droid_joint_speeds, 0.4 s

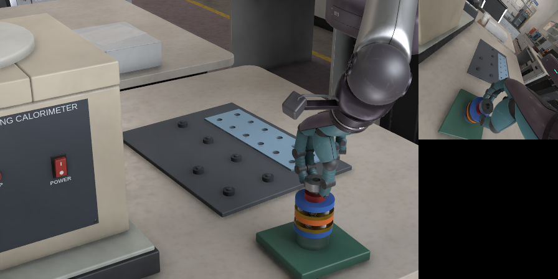R joints -52 74 -11 42 -10 95 147, 495 373 129, 0 0 -100, -15 -99 0, 33, tips 14 21 124, 24 68 125, 6 70 126, -10 41 63, -21 39 56. Torso joints 727. Base. Camera 1063 1104 631, -42 -80 -43, -88 47 -1

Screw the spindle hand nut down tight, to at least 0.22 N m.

[-0.22, -0.56, 0.01, 1.21, -0.90, -1.48, -1.03, 0.54, 0.002, 0.000, 0.000, -0.002, 0.018, 0.001, 0.000, 0.013, 0.000, 0.000, 0.000, 0.008, -0.001, 0.000, 0.008, -0.001, 0.000, 0.000, 0.000]
